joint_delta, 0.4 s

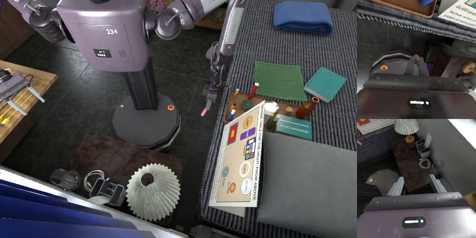R joints 72 131 -80 138 -42 35 -124, 307 -325 356, 40 58 -71, 82 -57 0, 70. L joints 41 125 -119 131 -3 -5 -23, 126 419 130, 26 -10 -96, 95 -14 28, 11. Torso joints 508. Base. Camera 717 295 973, -51 -3 -86, -4 100 -1

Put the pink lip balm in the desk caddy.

R500500499500501499499500 L549295442479610431358495 B500500500
